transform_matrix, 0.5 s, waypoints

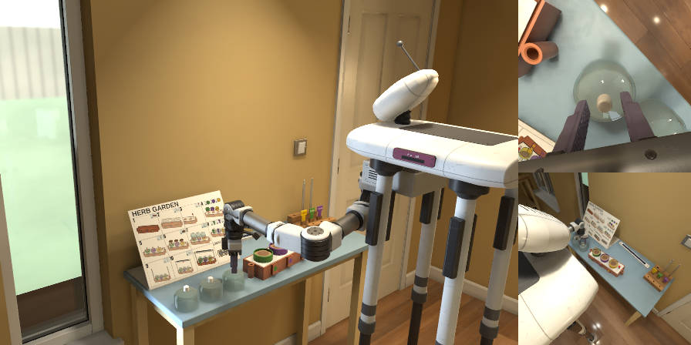R 553 396 81, 0 0 -100, -85 53 0, 38. Base. Camera -710 1349 900, 74 -62 -28, -64 -77 3
matrix: -0.533 -0.846 -0.003 0.553 -0.846 0.533 0.001 0.396 0.001 0.003 -1.000 0.081; gripper: 0.038
base: 0.000 0.000 0.000

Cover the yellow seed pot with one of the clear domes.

matrix: -0.532 -0.847 -0.002 0.554 -0.847 0.532 0.002 0.396 -0.001 0.003 -1.000 0.077; gripper: 0.000
